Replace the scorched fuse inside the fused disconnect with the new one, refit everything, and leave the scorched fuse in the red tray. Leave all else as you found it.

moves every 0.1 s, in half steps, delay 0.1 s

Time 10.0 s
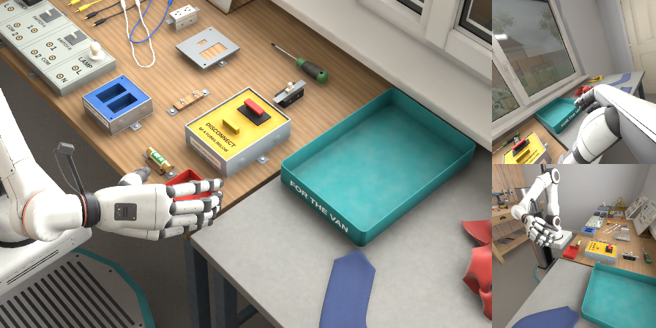C548 R467799505543549576590482460136t521485675i530648677m506649678r482650673l460647646e361728543

hold
B497497500
B488491500
B477482500
B466474501
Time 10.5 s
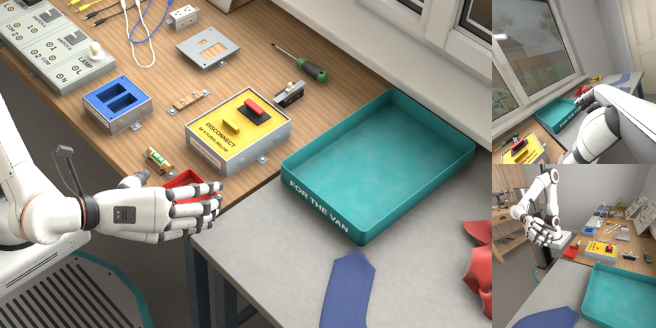C548 R466799500543549575590482460136t521485675i530648677m506649678r482650673l460647646e359728537

B459468501
B454465501
B453464501
B454465501
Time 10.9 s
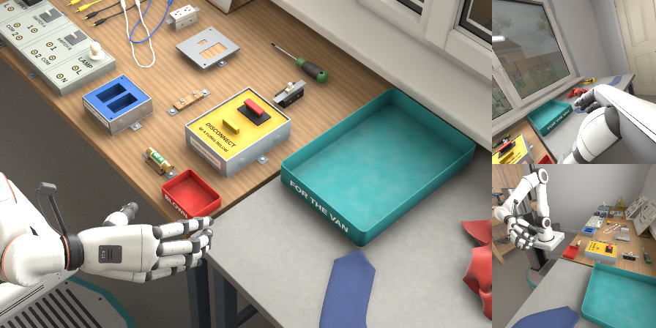C548 R462799479543549576590482461136t521485675i530648677m506649678r482650673l460647646e356728519

B459468500
B466474500
B477482500
B488491500
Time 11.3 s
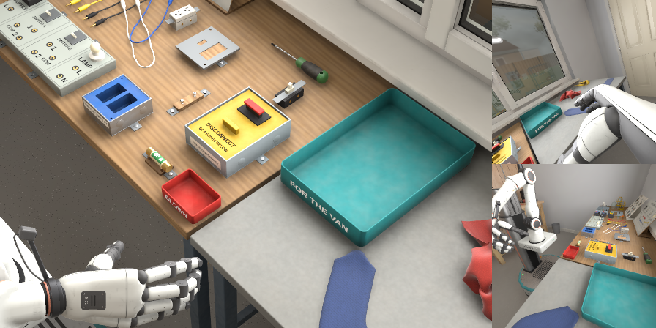C548 R458799458543549576590482461136t521485675i530648677m506649678r482650673l460647646e352728497

hold
hold
hold
hold
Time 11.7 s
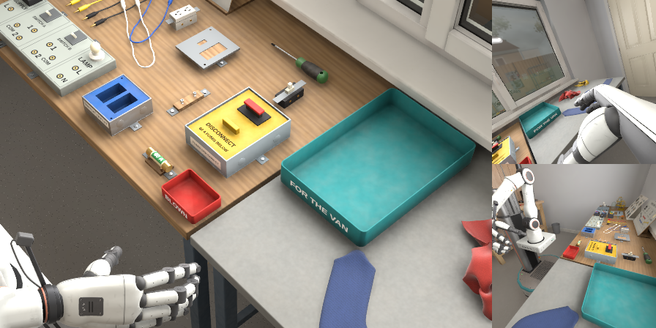C548 R458799456543549576590482461136t521485675i530648677m506649678r482650673l460647646e351728493

R500500500
Ri499500500m500497500
Ri497500500m500473498r500485502l500497502
Ri494500500m501438479r501441491l502469509
Ri493500499m502424446r502416458l509424494
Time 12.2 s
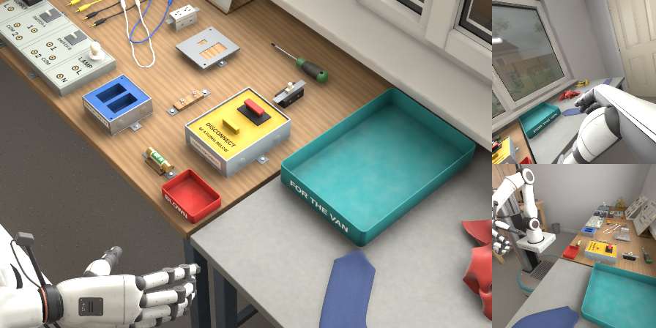C548 R458800456543549576590482461134t521485675i528648677m506631677r482640674l460644647e351728493

Rm503445439r503430425l510414454
Rm502477457r502469435l506446436
Rm501495484r501494466l501486452
Rm500499491r501500492l500501478
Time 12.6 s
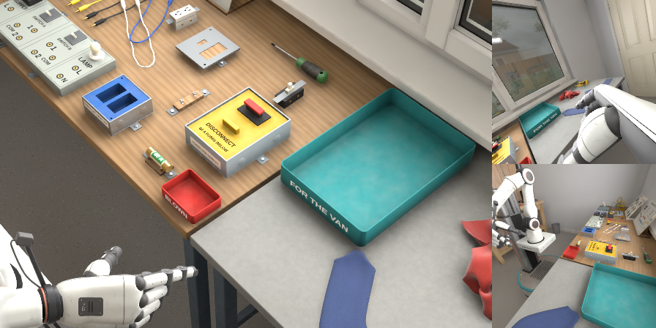C548 R458799456543549576590482461097t521484675i522643678m509562613r485557599l469553599e351728493

Ri500501500m500500494r501500497l501501491
R504500507499496504500t500506501i500496500m500500495
R510500519500490508500t500511501i500490500l501501498
R519500533498482516500t500513501i500488500
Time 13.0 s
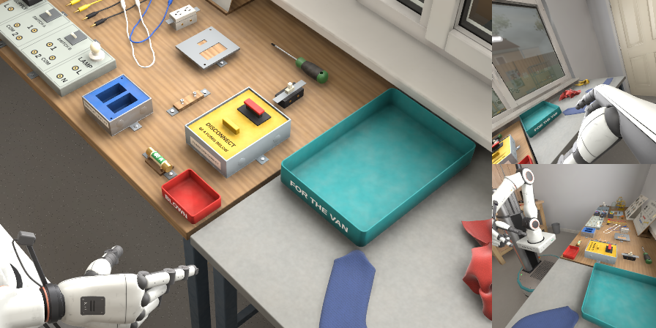C548 R458800458539550577592485464088t522491676i522638678m509562606r486557594l470555585e351728492

R527500548494474523500t500513500i500489500
R533502559490468531500t500512500i500488500
R537502569488466534500t499512500i499488500
R539502575486466534500t500513500i500489500
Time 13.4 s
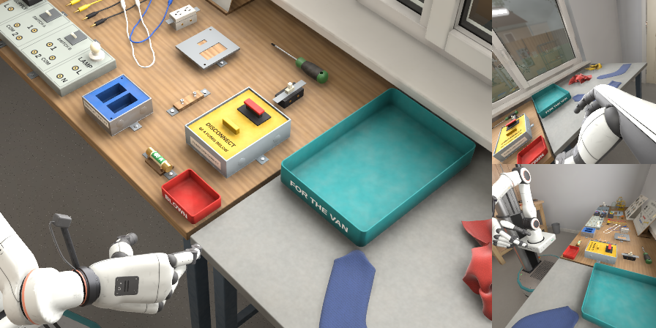C548 R463801471508560579599504487064t521506677i522622678m509562606r486557594l470556585e353727485

R539502577482466531500t500512500i500489500
R537502577478468530500t500511500i500488500
R536502579476470529500t500510500i500488500
R536502581473472524500t500510500i500488500
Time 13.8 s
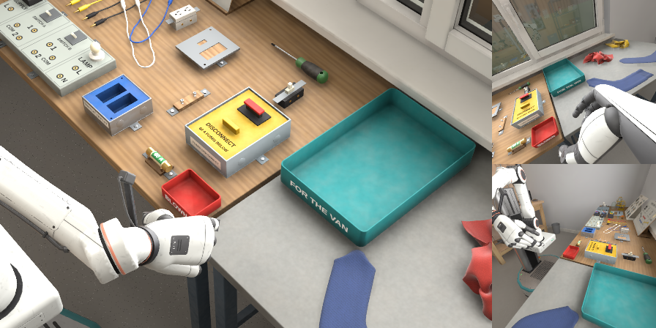C548 R469802487474569567596528509042t521521677i522607678m509562605r486557594l470556585e363726477

R535502583470474522500t500510500i500487500
R533502582469474517500t500510500i500487500
R533502584468474515500t500510500i500488500
R531504584467476510500t500511500i500494500
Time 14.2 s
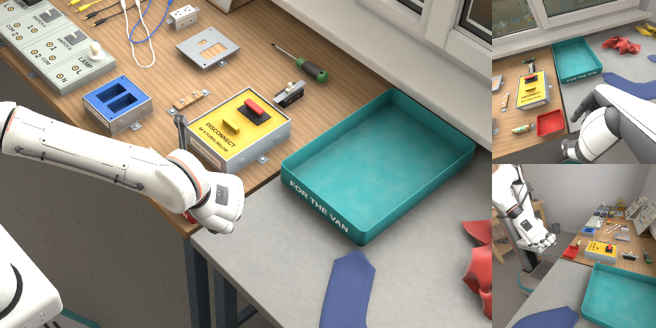C548 R475803501453576545588544518025t521532677i522594679m509562605r486557594l470556585e373727476

R529504583468478506500t500511500i500496500
R527504585467478502500t500503499i500493498r500500499
R527504585465478500500t502517495i503479493m500500497r500501496l500500497
R525504584466478496500t500503500i500501500m500500501r499500500l500499500
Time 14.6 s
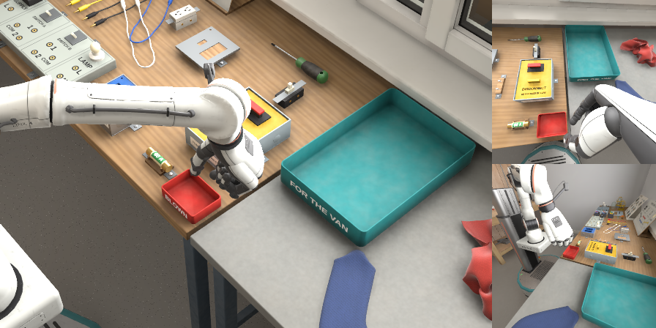C548 R482805520443582510582554520006t522544675i523580676m509562605r486557593l470556584e390731483

R523504584467478492500t501510498i501494498m500500499r500500499l500500499
R521504581468478488500t501518494i502486494m500500496r500501497l500501497
R521504583469478484500t499498501i499503501m500499500r500500501l500500501
R519506581469478482500t499490503i498514504m500500502
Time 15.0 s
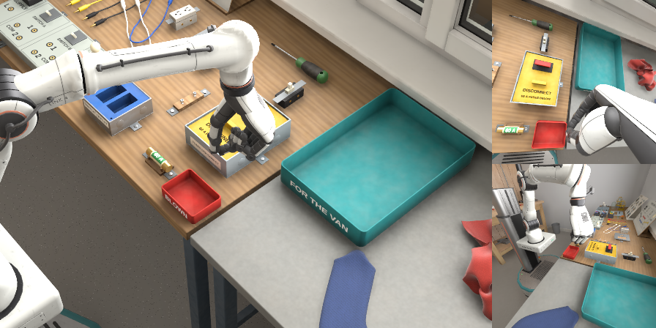C548 R487806534449584483582554519000t523556673i524573673m509562602r486558590l469556582e398735492

R519506581470478478500l500500502
R518506578475478475500l501500501
R516504578478476472500
R516506576480476471500
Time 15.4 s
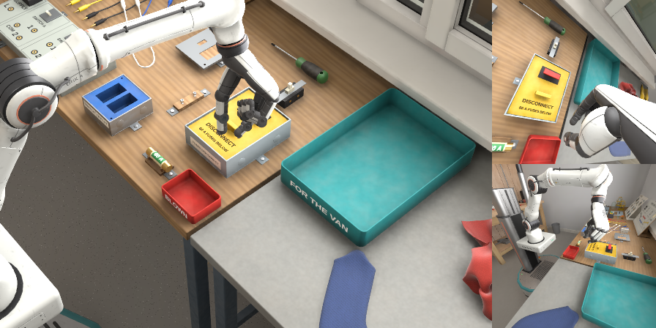C548 R493808550468585458587544523008t522546676i522587678m509562605r486557594l470555584e402741505

R516508576483476467500
R517508574486474466500
R515506572490474465500
R515508572493472463500
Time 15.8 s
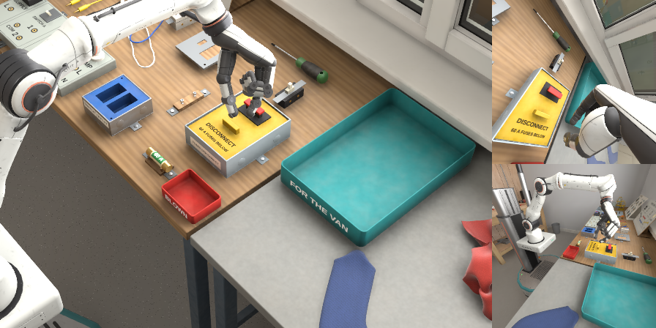C548 R499809569502582442590524536008t522545676i522587678m509562605r486557594l470555585e398744516

R514508569494470464500
R513508563498472467500
R513506557503474470500
R510506542504478476500
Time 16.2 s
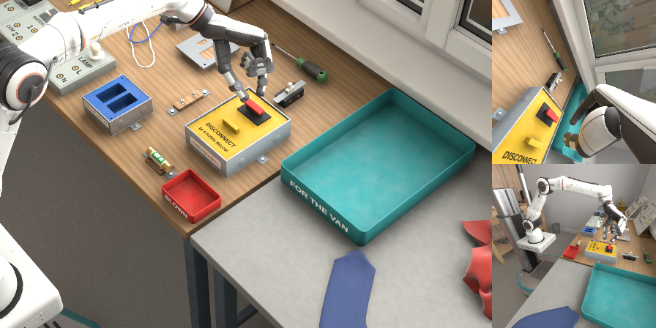C548 R504810583533575443585503553008t522545676i522587678m509562605r486557594l470555585e394743519

R506504524504484484500
R504502509504492491500
hold
hold
